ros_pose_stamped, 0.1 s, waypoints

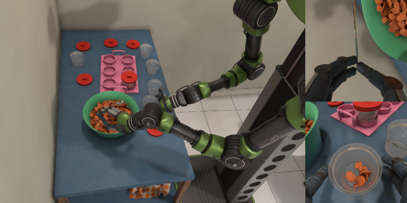R 419 -244 821, 50 -58 -65, -75 -66 0, 94, tips 0 -56 146, 12 55 147, -12 55 147. L 666 -87 959, 77 -61 -20, 9 42 -90, 0, tips 0 8 144, 12 -6 146, -12 -5 145. Base. Camera 674 610 1839, -20 -64 -75, -98 18 11
right_pose: {position: {x: 0.4190, y: -0.2440, z: 0.8210}, orientation: {x: 0.826, y: -0.376, z: 0.383, w: 0.174}}
right_gripper: {position: 0.0937}
right_thumb: {thumb_x: 0.0000, thumb_y: -0.0560, thumb_z: 0.1456}
right_index: {index_x: 0.0115, index_y: 0.0548, index_z: 0.1468}
right_middle: {middle_x: -0.0115, middle_y: 0.0548, middle_z: 0.1468}
left_pose: {position: {x: 0.6662, y: -0.0869, z: 0.9588}, orientation: {x: -0.193, y: 0.751, z: -0.503, w: 0.381}}
left_gripper: {position: 0.0000}
left_thumb: {thumb_x: 0.0000, thumb_y: 0.0083, thumb_z: 0.1438}
left_index: {index_x: 0.0115, index_y: -0.0056, index_z: 0.1458}
left_middle: {middle_x: -0.0115, middle_y: -0.0051, middle_z: 0.1455}
base: {forward: 0.0000, left: 0.0000, turn_left: 0.000}

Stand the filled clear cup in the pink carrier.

right_pose: {position: {x: 0.4162, y: -0.2405, z: 0.8334}, orientation: {x: 0.826, y: -0.376, z: 0.383, w: 0.174}}
right_gripper: {position: 0.0932}
right_thumb: {thumb_x: 0.0000, thumb_y: -0.0563, thumb_z: 0.1456}
right_index: {index_x: 0.0115, index_y: 0.0554, index_z: 0.1466}
right_middle: {middle_x: -0.0115, middle_y: 0.0552, middle_z: 0.1467}
left_pose: {position: {x: 0.6657, y: -0.0868, z: 0.9590}, orientation: {x: -0.193, y: 0.753, z: -0.501, w: 0.381}}
left_thumb: {thumb_x: 0.0000, thumb_y: -0.0155, thumb_z: 0.1300}
left_index: {index_x: 0.0115, index_y: 0.0170, index_z: 0.1327}
left_middle: {middle_x: -0.0115, middle_y: 0.0187, middle_z: 0.1314}
